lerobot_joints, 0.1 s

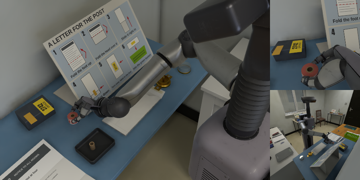R joints 93 18 62 101 17 56 -12, 561 112 62, 37 69 -62, 88 -47 0, 19, tips 13 16 104, 13 58 105, 6 37 53, -9 35 48. Torso joints 761. Base. Camera -76 388 846, 52 -46 -72, -69 -72 -4
{"j1.pos": 93.5, "j2.pos": 18.5, "j3.pos": 62.0, "j4.pos": 101.2, "j5.pos": 17.4, "j6.pos": 55.9, "j7.pos": -11.6, "grip.pos": 23, "thumb_x.pos": 12.7, "thumb_y.pos": 15.9, "thumb_z.pos": 104.4, "index_x.pos": 12.5, "index_y.pos": 57.6, "index_z.pos": 105.4, "middle_x.pos": 5.7, "middle_y.pos": 37.0, "middle_z.pos": 53.4, "ring_x.pos": -8.6, "ring_y.pos": 34.6, "ring_z.pos": 47.9, "t1.pos": 761.3, "forward.pos": 0.0, "left.pos": 0.0, "turn_left.pos": 0.0}

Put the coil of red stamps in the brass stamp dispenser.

{"j1.pos": 96.4, "j2.pos": 29.5, "j3.pos": 59.8, "j4.pos": 114.8, "j5.pos": 15.6, "j6.pos": 63.8, "j7.pos": -8.3, "grip.pos": 4, "thumb_x.pos": 14.7, "thumb_y.pos": 36.7, "thumb_z.pos": 99.3, "index_x.pos": 15.5, "index_y.pos": 37.8, "index_z.pos": 99.2, "middle_x.pos": 5.7, "middle_y.pos": 37.5, "middle_z.pos": 53.1, "ring_x.pos": -8.5, "ring_y.pos": 34.7, "ring_z.pos": 47.7, "t1.pos": 761.6, "forward.pos": 0.0, "left.pos": 0.0, "turn_left.pos": 0.0}
